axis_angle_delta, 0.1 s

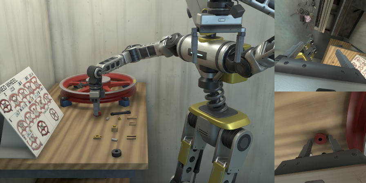R 417 -403 23, 0 0 -100, -50 -87 0, 56. L 340 350 433, 0 0 -100, 89 -46 0, 110. Base. Camera 930 961 616, -46 -83 -32, -87 49 -1

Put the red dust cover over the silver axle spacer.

right position: 0.0 0.0 -0.9; rotation: -0.20 -0.96 -0.18 0.1
left position: 0.0 0.0 0.0
base: 0.0 0.0 0.0
